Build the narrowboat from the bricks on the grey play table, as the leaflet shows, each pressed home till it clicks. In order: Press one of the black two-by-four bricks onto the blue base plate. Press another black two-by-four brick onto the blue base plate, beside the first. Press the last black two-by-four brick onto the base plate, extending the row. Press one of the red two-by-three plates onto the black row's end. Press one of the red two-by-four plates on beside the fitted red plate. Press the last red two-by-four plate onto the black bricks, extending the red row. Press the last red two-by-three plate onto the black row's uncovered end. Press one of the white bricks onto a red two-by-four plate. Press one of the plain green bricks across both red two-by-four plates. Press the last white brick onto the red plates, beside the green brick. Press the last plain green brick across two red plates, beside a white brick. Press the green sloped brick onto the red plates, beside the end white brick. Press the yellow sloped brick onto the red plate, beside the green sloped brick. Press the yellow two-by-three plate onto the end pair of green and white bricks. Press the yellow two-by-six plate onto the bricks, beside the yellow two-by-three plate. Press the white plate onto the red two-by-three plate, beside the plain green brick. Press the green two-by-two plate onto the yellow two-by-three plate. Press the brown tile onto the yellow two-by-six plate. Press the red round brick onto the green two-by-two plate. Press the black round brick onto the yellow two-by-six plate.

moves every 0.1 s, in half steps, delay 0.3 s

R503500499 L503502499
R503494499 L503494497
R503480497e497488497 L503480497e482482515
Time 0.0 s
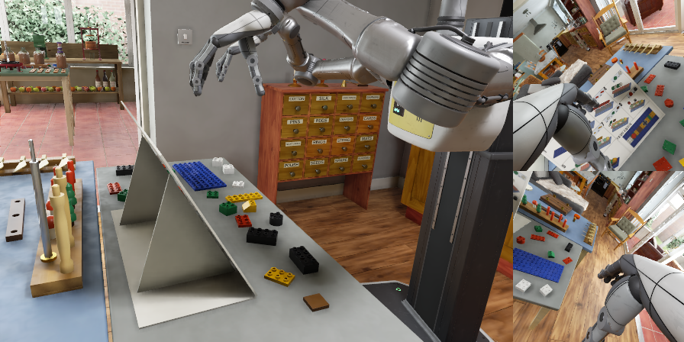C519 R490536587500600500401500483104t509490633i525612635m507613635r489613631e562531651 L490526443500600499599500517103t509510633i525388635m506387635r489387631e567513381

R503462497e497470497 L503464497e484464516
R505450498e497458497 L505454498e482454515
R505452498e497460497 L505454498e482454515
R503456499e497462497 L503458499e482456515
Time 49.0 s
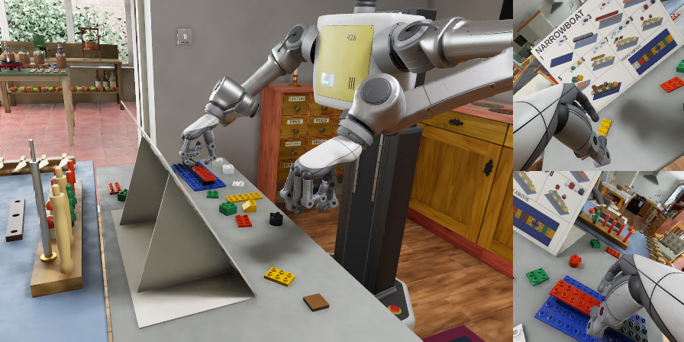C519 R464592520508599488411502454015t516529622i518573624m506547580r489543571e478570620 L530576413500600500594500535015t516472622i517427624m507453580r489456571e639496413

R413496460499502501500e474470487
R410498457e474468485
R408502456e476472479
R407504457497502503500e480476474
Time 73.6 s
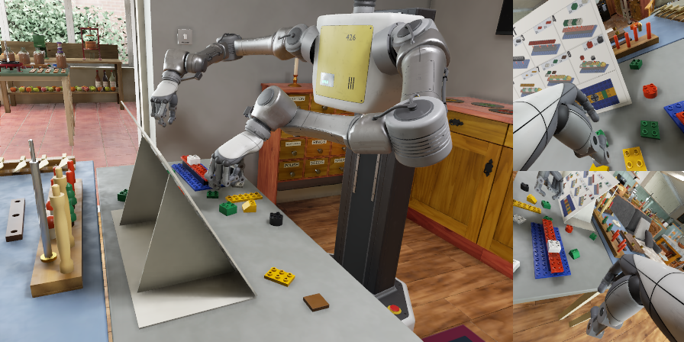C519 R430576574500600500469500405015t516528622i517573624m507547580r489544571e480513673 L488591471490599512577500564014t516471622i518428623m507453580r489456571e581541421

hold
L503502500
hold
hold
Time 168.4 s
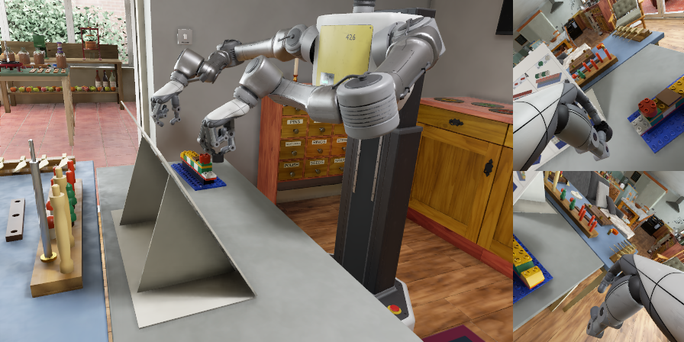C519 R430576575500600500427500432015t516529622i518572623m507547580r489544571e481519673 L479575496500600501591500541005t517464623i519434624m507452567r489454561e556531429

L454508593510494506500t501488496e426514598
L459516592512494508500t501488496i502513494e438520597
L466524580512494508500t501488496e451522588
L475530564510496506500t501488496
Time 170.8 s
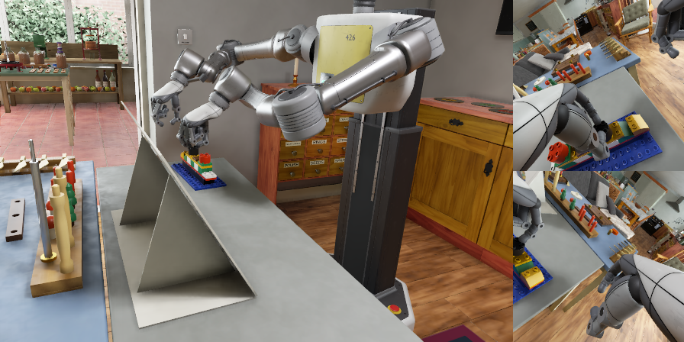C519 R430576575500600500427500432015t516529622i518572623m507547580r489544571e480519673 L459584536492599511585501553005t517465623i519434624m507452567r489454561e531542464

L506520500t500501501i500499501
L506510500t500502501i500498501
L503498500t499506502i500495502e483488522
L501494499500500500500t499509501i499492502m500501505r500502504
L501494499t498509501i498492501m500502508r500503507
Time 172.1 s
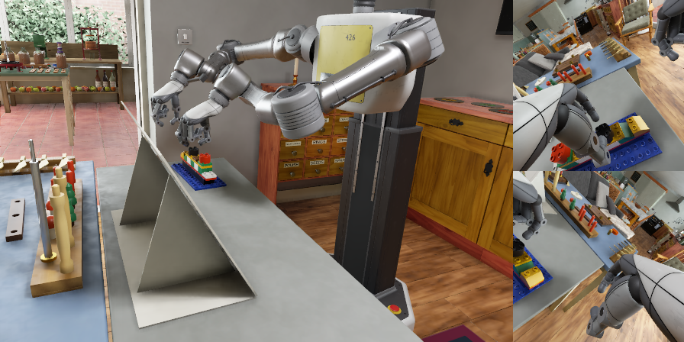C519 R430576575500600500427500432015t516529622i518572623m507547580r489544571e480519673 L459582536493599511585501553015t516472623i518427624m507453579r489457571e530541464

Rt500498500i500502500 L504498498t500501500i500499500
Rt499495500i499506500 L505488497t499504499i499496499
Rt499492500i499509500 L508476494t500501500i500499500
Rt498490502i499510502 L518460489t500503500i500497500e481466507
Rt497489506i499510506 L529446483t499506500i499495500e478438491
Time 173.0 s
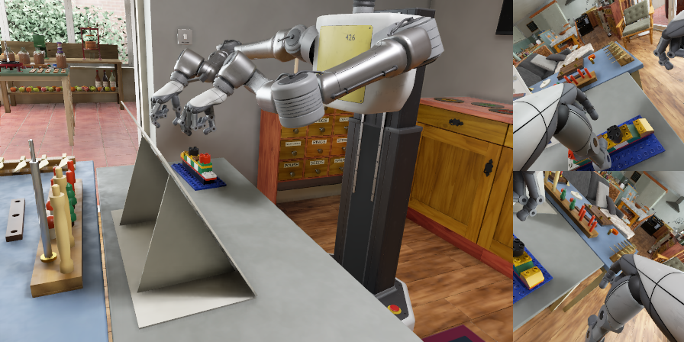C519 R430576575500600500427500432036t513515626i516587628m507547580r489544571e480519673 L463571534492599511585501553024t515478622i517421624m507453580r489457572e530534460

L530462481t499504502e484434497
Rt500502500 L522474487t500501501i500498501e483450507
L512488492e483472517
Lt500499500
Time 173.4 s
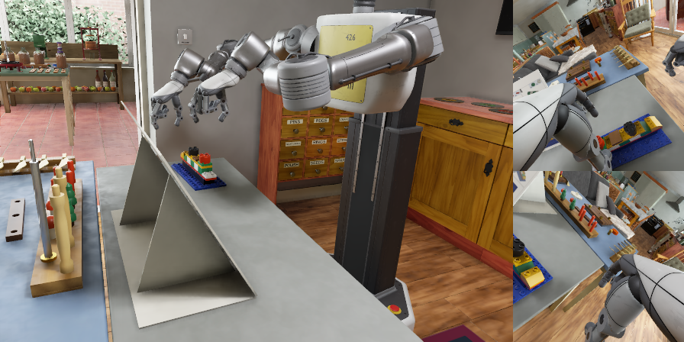C519 R430576575500600500427500432044t512509631i516591632m507547580r489544571e481519673 L471559528492599511585501553042t512490630i516410631m507453580r489457572e531524451

hold
hold
L503500500
hold
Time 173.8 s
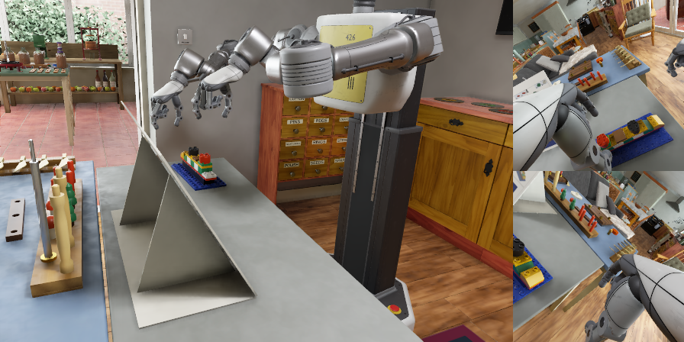C519 R430576575500600500427500432042t512511631i516591632m507547580r489544571e481519673 L473556527492599511585501553042t512489631i516409632m507453580r489457572e531518449

hold
hold
hold
hold
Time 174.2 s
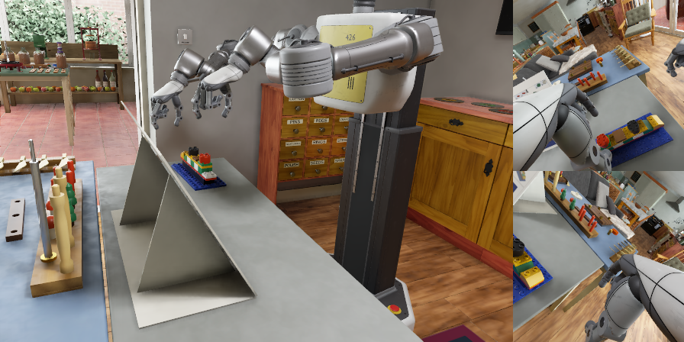C519 R430576575500600500427500432042t512511631i516591632m507547580r489544571e481519673 L473556527493599511585501553042t512489630i516409632m507453580r489457572e531518449

hold
hold
hold
hold
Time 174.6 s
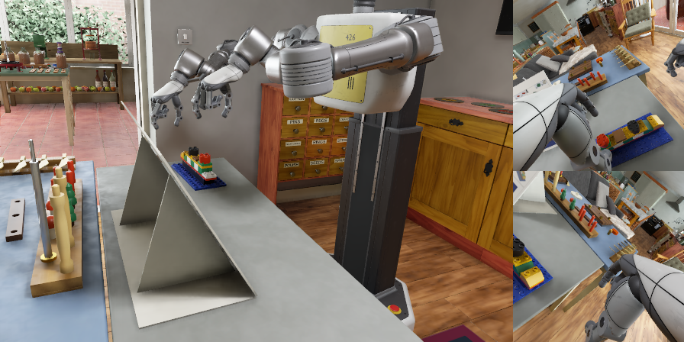C519 R430576575500600500427500432042t512511631i516591632m507547580r489544571e481519673 L473556527493599511585501553042t512489630i516409632m507453580r489457572e531518449

done
